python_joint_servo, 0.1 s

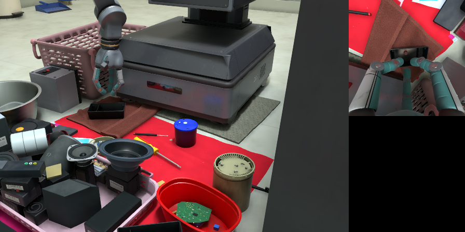R joints 26 79 123 13 -31 68, 360 -161 111, 7 -8 -99, -2 -100 8, 18, tips 0 -17 147, 14 9 146, -15 9 146. Torso joints 61. Camera 1149 551 562, -77 -44 -47, -50 87 0
arm.servo_j([0.461, 1.371, 2.139, 0.232, -0.547, 1.180])
arm.gripper.move(0.018)
arm.move_thumb(0.000, -0.017, 0.147)
arm.move_index(0.014, 0.009, 0.146)
arm.move_middle(-0.015, 0.009, 0.146)
torso.move(0.061)

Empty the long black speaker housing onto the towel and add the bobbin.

arm.servo_j([0.355, 1.323, 2.281, 0.442, -0.809, 1.174])
arm.move_index(0.015, 0.009, 0.146)
arm.move_middle(-0.015, 0.008, 0.146)
